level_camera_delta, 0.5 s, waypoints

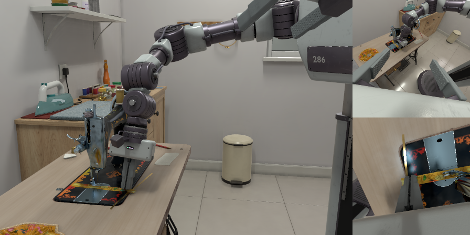R -130 374 824, -15 95 -27, -98 -10 18, 2. L 155 -30 563, -45 49 75, 88 9 46, 104. Camera 1137, 0 21 98, 100 0 0

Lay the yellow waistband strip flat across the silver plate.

R499500500500500500512 L500500500
